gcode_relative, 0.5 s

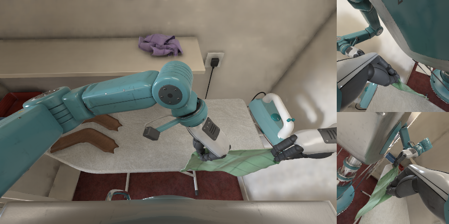R 232 -291 1127, 2 25 -97, 9 96 25, 0, tips 15 40 125, 21 49 125, 8 48 126. L 234 -94 1126, 0 0 -100, 48 88 0, 0, tips 12 -42 124, 21 -46 124, 4 -50 126. Base. Head 0 54. Camera 99 0 1513, 58 0 -81, 0 -100 0

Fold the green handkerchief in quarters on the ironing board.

T1 G91 G1 X0.0 Y-0.1 Z-39.4
T2 G91 G1 X-0.2 Y-0.1 Z-38.6 A0.0 B0.0 C0.0 S0.1
